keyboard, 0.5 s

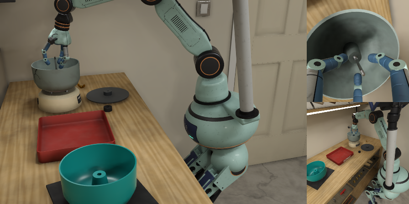R -417 387 1370, -26 97 0, -76 -21 62, 48, tips 0 -32 147, 28 16 147, -28 16 146. Base. Camera 585, 0 38 92, 100 0 0

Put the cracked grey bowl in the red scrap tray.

> d1 f41 x17 thumb 0 10 -1 index -8 -4 -1 middle 8 -4 0
